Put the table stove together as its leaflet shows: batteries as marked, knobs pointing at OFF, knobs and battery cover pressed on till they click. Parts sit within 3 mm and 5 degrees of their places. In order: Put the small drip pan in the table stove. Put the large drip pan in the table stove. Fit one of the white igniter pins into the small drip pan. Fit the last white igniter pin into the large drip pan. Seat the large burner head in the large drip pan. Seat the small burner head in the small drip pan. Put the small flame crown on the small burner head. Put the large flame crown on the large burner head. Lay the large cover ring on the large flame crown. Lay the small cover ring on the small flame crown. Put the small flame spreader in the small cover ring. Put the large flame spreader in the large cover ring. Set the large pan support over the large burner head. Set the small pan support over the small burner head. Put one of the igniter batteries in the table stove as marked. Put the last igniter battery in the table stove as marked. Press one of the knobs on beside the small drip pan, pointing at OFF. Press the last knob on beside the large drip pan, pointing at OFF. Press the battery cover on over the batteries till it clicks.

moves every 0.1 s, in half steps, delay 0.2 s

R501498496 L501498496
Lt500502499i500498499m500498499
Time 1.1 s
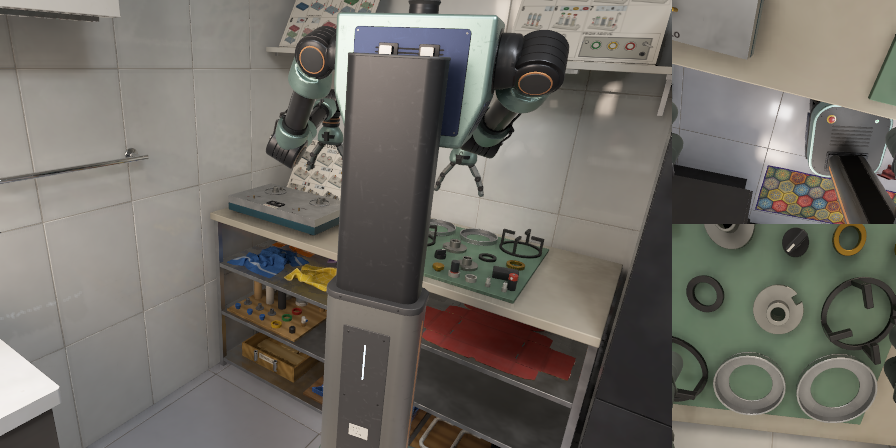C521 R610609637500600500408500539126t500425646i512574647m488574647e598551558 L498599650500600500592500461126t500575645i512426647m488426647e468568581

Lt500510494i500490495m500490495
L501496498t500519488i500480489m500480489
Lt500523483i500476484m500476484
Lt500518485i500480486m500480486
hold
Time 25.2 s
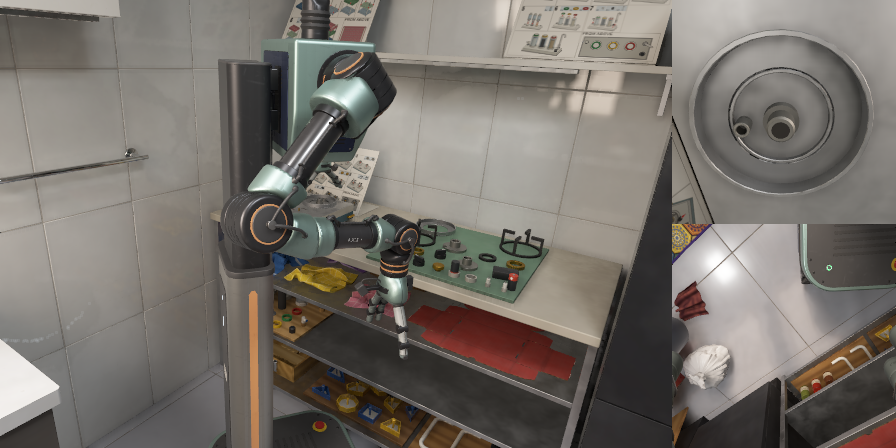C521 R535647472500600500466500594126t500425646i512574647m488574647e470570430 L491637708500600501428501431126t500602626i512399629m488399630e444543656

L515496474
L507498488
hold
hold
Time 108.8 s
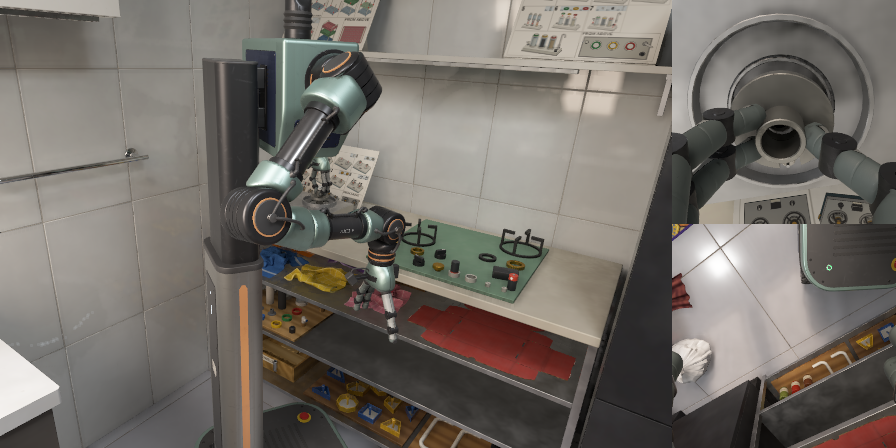C521 R529647485500600500457500590126t500425646i512574647m488574647e468570438 L489637712500600500434500576022t500520645i512481646m488480646e435562656

L501506498
L500508497
L498508499
L498506499
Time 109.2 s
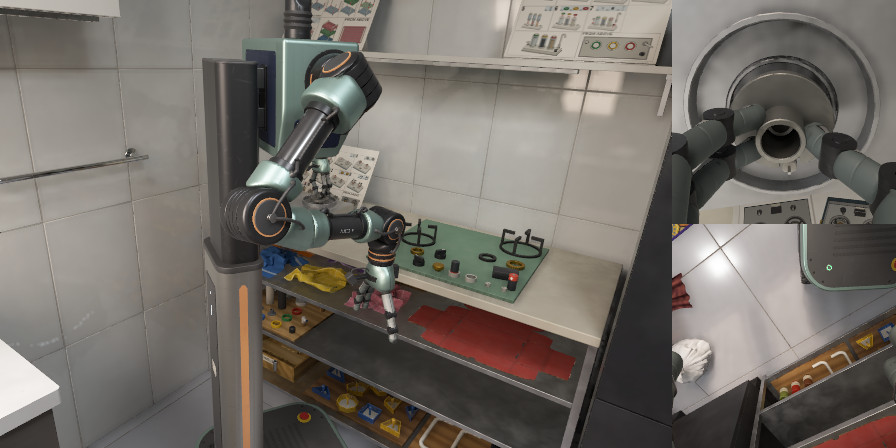C521 R529647485500600500457500590126t500425646i512574647m488574647e468570438 L489640712500600499434500575022t500520645i512481646m488480646e436563655

hold
hold
Lt500493497i500505498m500506498
Lt500497499i500502499m500502499
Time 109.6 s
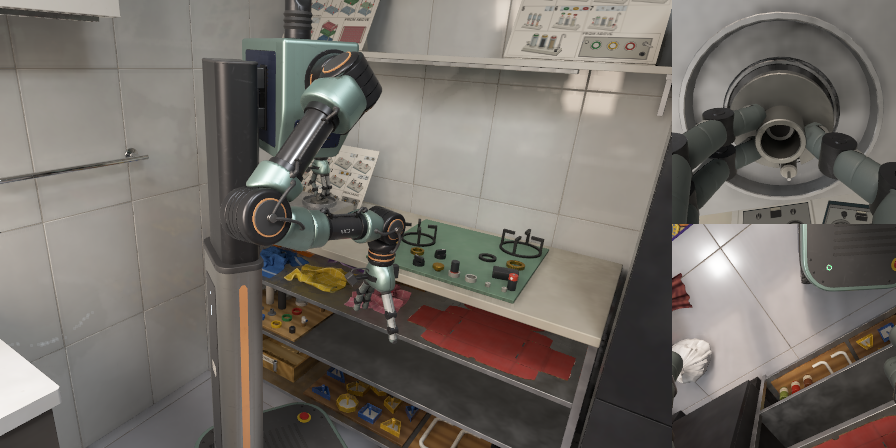C521 R529647485500600500457500590126t500425646i512574647m488574647e468570438 L489641712500600500434500576022t500520645i512481646m488480646e437564655

Lt500501500i500499500m500499500
Lt500502500i500498500m500498500
Lt500504500i500497500m500497500
Lt500504500i500496500m500496500
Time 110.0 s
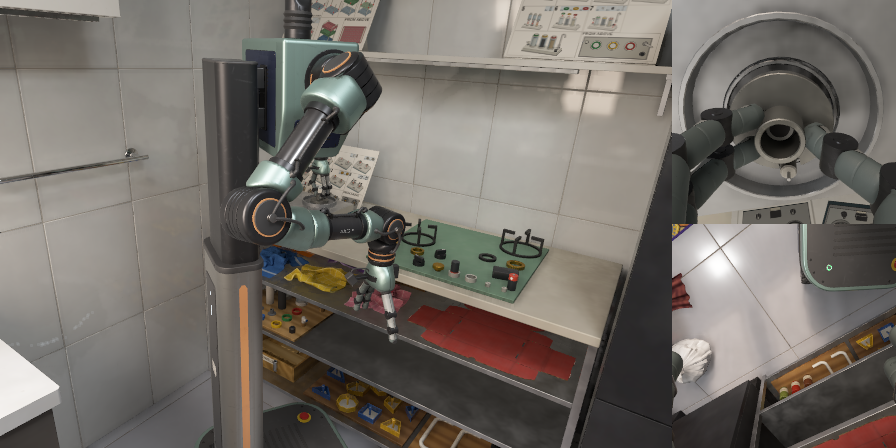C521 R529647485500600500457500590126t500425646i512574647m488574647e468570438 L489641712500600500434500576025t500521645i512479646m488479647e437564655

Lt500512500i500488500m500488500
Lt500519500i500481500m500481500
Lt500520500i500481500m500481500
hold
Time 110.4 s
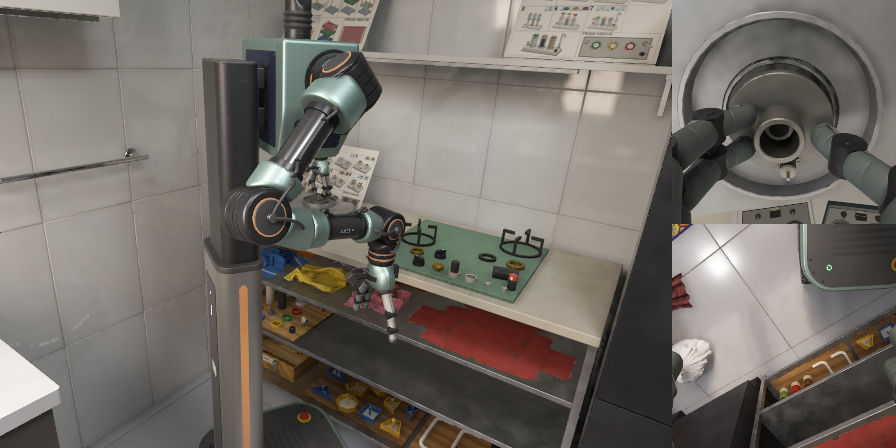C521 R529647485500600500457500591126t500425646i512574647m488574647e468570438 L489641712500600500434500576034t500526645i512475646m488474647e437564655

hold
hold
L500494497
L500482497
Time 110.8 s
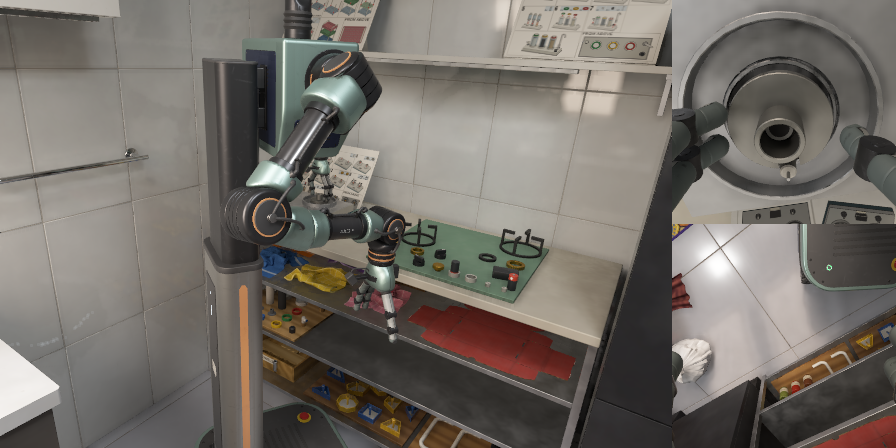C521 R529647485500600500457500590126t500425646i512574647m488574647e468570438 L489641712500600500434500575072t500545645i512456646m488456647e437564655

L501466496
L511454488
L526452475500502500500
L550466453500504500500
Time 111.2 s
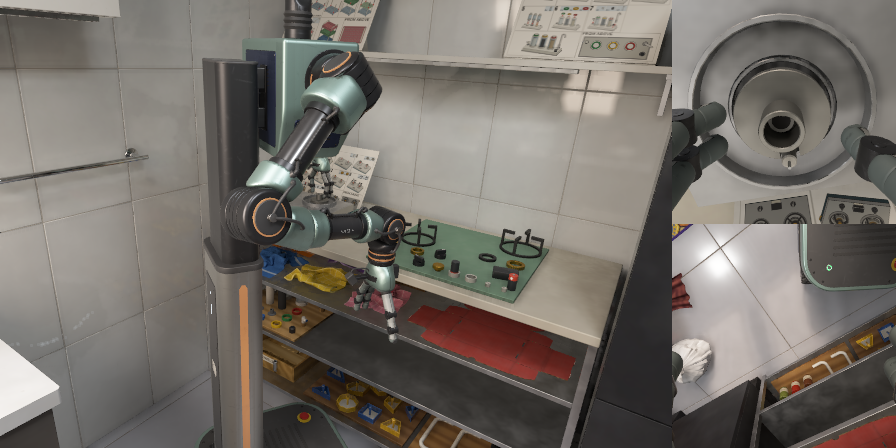C521 R529647485500600500457500590126t500425646i512574647m488574647e468570438 L489637712500600500434500575073t500546645i512456646m488456647e435562656

L569484434500506500500
L582498424500506500500
L585504419500506500500
L585506419500508500500
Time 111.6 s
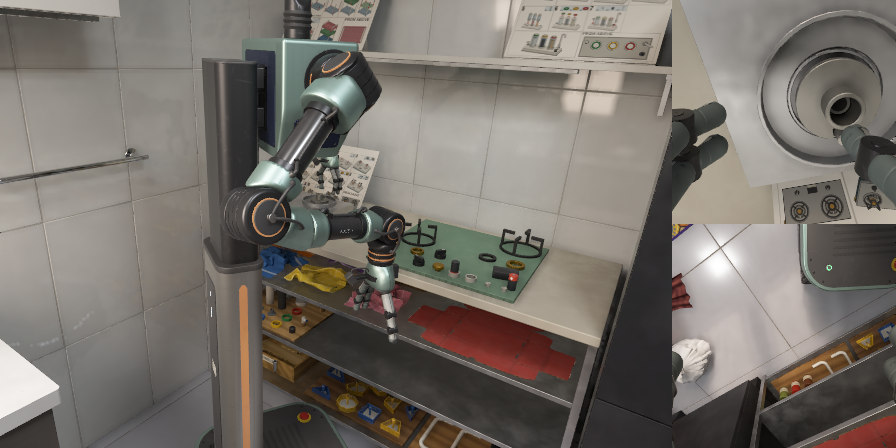C521 R529647485500600500457500590126t500425646i512574647m488574647e468570438 L500632701500600500437500577073t500546645i512456646m488456647e436563655

L584506421500508500500
L588508419500506500500
L588508419500506500500
L584508421500506500500
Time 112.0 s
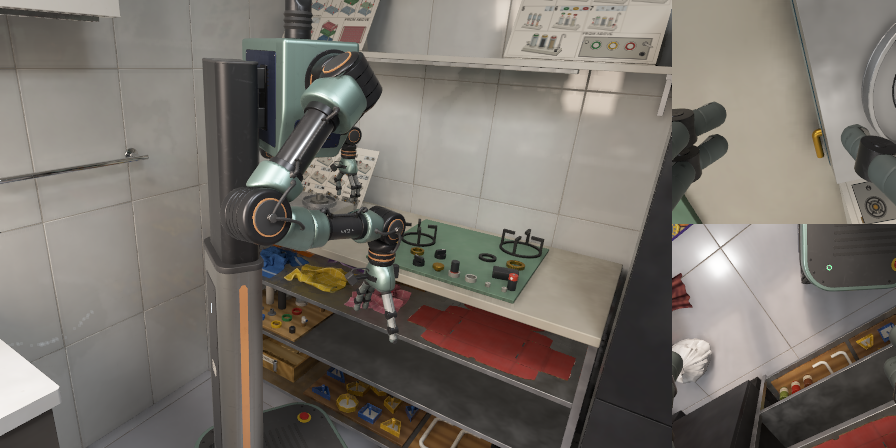C521 R529647485500600500457500590126t500425646i512574647m488574647e468570438 L518633685500600500441500581073t500546645i512456646m488456647e447576647

L584508421500508500500
L583510422500506500500
L585510419500506500500
L584508421501506498500
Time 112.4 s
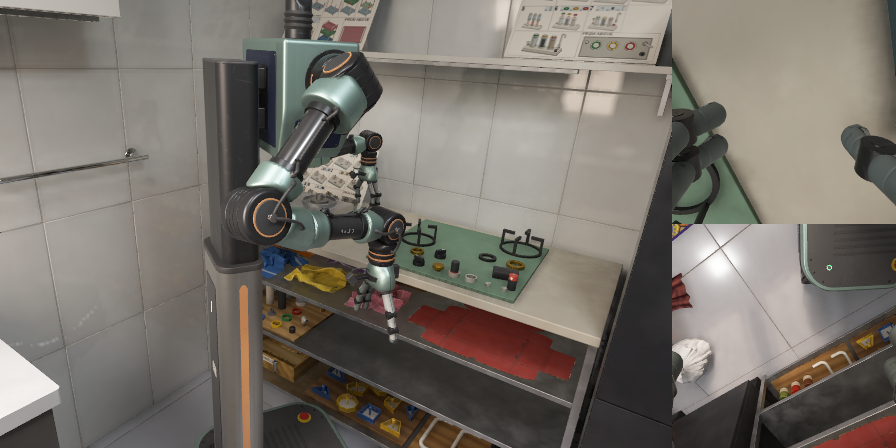C521 R530647485500600500457500590126t500425646i512574647m488574647e468570438 L536635669500600500445500583073t500546645i512456646m488456647e464586633

L581508421501508498500
L584508421500508500500
L585508419500506500500
L583508422501506498500
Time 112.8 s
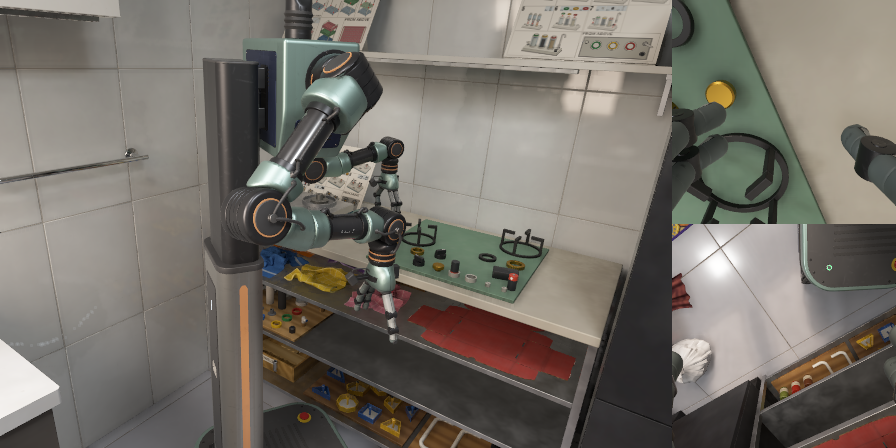C521 R530647485500600500457500590126t500425646i512574647m488574647e468570438 L551637655500600500448500585073t500546645i512456646m488456647e481589619

L580510423501506498500
L575516429500506500500
L568524436500506500500
L544544458
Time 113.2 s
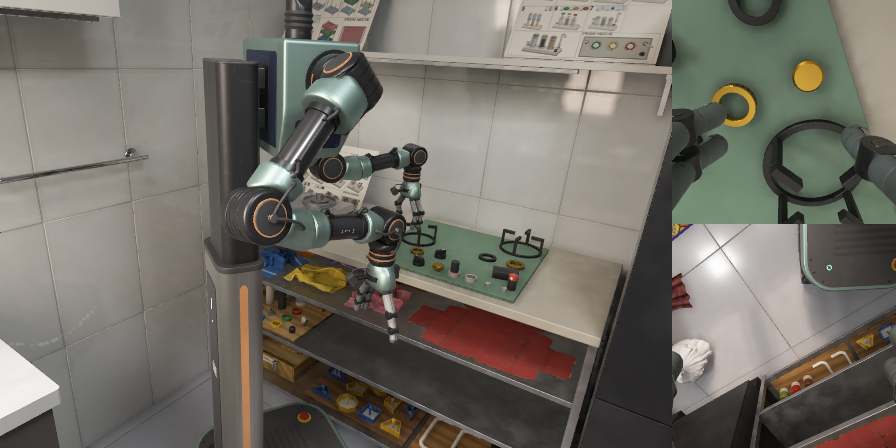C521 R530647485500600500457500591126t500425646i512574647m488574647e468570438 L571640637500600500452500588073t500546645i512456646m488456647e496586606

L521562478500502497500
L502560497
L497546500
L497524500
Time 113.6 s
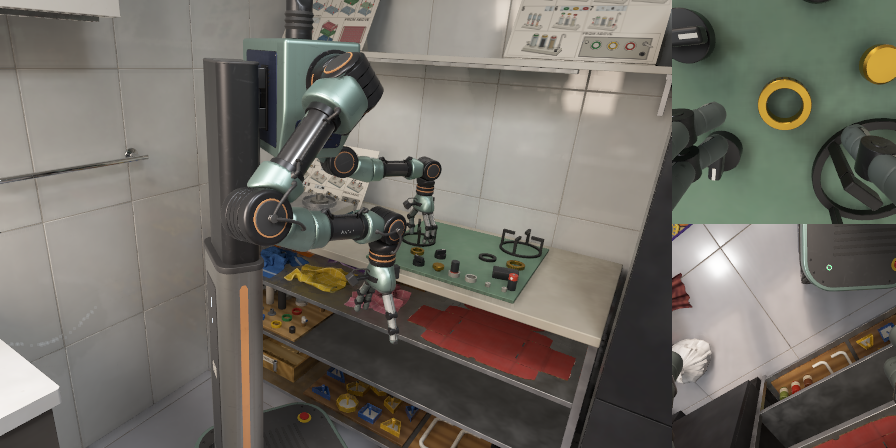C521 R530647484500600500457500590126t500425646i512574647m488574647e468570438 L579650629499600500455500589073t500546645i512456646m488456647e505581602

hold
hold
hold
hold
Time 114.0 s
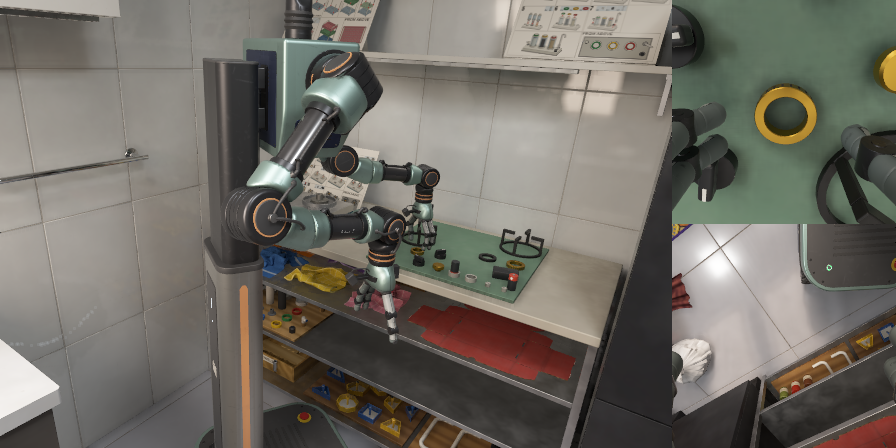C521 R530647485500600500457500590126t500425646i512574647m488574647e468570438 L579655629500600500455500589073t500546645i512456646m488456647e505580603

hold
L496498502
L495498504
hold
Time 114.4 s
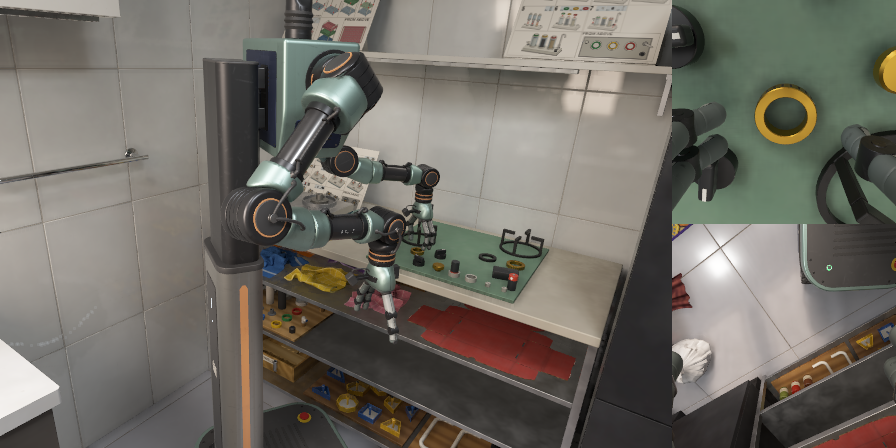C521 R530647485500600500457500590126t500425646i512574647m488574647e468570438 L579655629500600500455500589073t500546645i512456646m488456647e505580603

hold
hold
L498520499t500491500i500509500m500508500
L498538499498500499500t500488500i500512500m500512500
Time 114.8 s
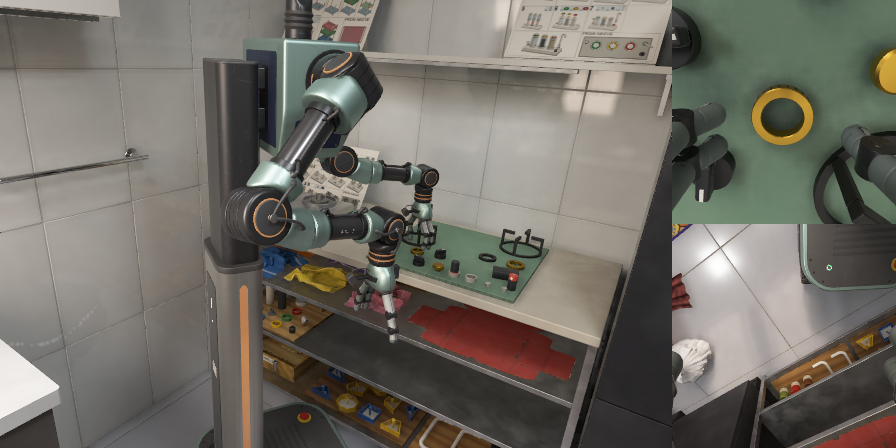C521 R530647485500600500457500590126t500425646i512574647m488574647e468570438 L578655629500600500455500589073t500546645i512456646m488456647e505581603

L498540499t500488500i500512500m500512500
L499524502t500488500i500512500m500512500
L500510500t500488500i500512500m500512500
Lt500499500i500501500m500501500
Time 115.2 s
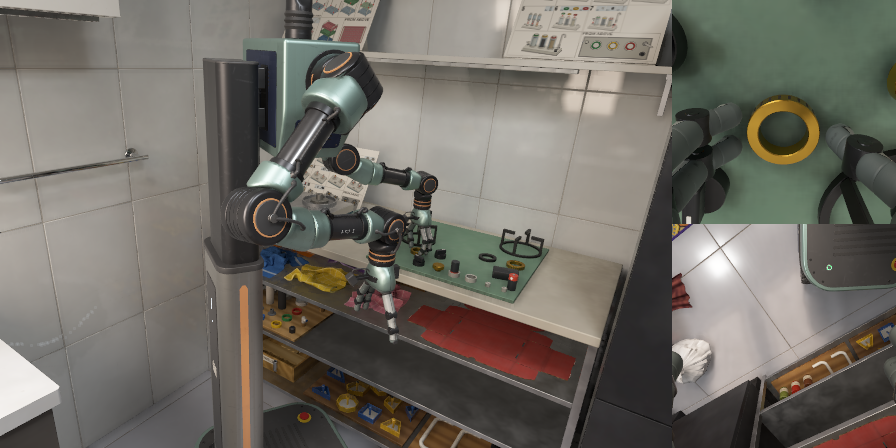C521 R530647485500600500457500590126t500425646i512574647m488574647e468570438 L579661629500600499455501589051t500534645i512467646m488466647e506579604

L497502498t500495499i500503499m500503499
Lt500490497i500507498m500506498
Lt500487497i500510498m500509498
Lm500508498
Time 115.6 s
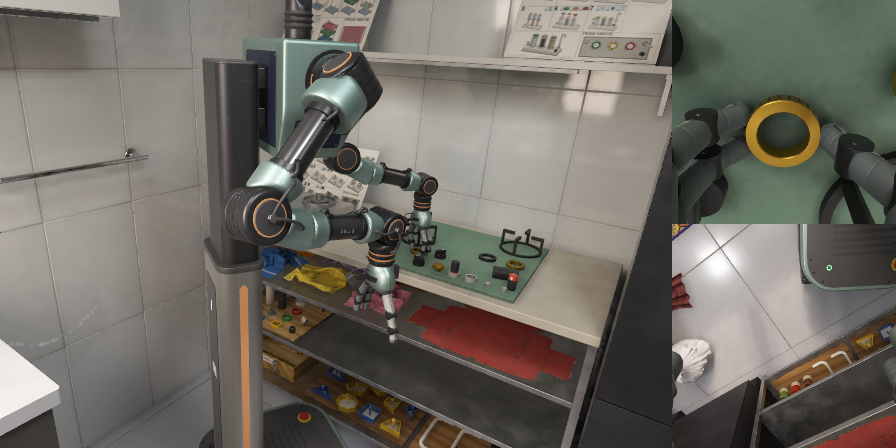C521 R530647485500600500457500590126t500425646i512574647m488574647e468570438 L579662629501600500455501589042t500530645i512471646m488471647e507579605

Lt500487497i500511498m500509498
Lt500486497
hold
hold
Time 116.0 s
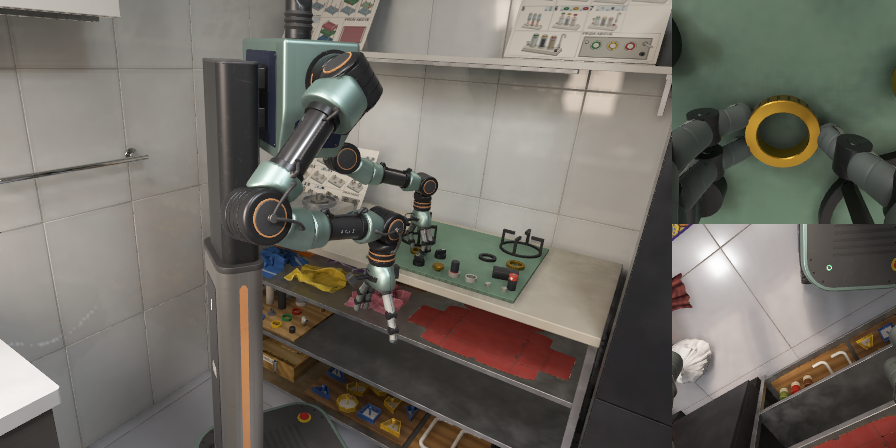C521 R530647485500600500457500590126t500425646i512574647m488574647e468570438 L579662629501600500455501589040t500529645i512472646m488472646e507579605

L497496498
L497490498
L498480499
L494470501
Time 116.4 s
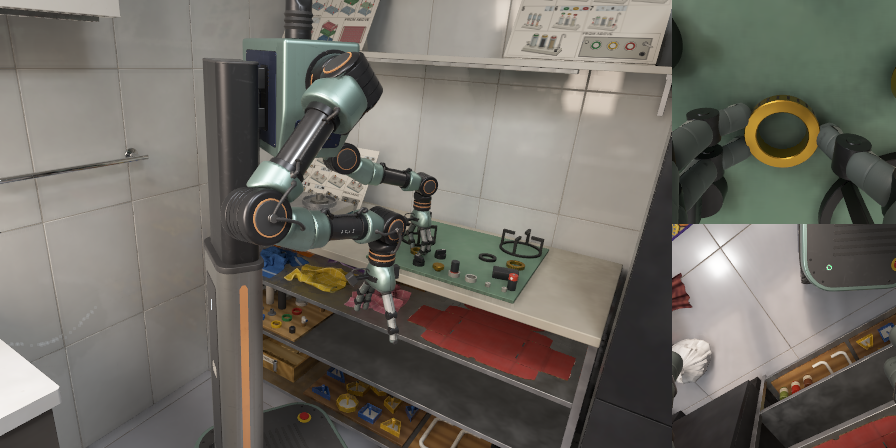C521 R530647485500600500457500591126t500425646i512574647m488574647e468570438 L579662629500600500455501589040t500529645i512472646m488472646e507579605

L475460506
L451452516
L428456533
L413466547499502502500
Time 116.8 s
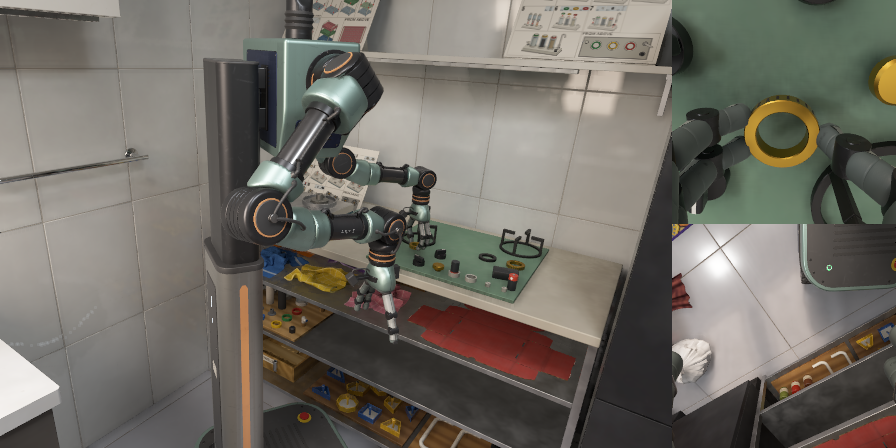C521 R530647485500600500457500590126t500425646i512574647m488574647e468570438 L576656630501600499455501589040t500529645i512472646m488472646e503582603

L403472563
L410474567
L412474571
L416476572
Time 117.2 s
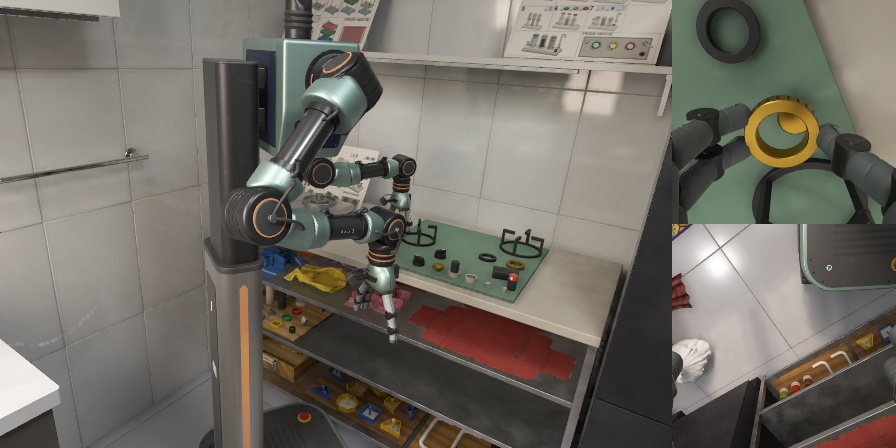C521 R530647485500600500457500590126t500425646i512574647m488574647e468570438 L558648640501600499455501589040t500528645i512472646m488472646e488590606

L417474575502502501500
L417474578
L418474576
L419476579
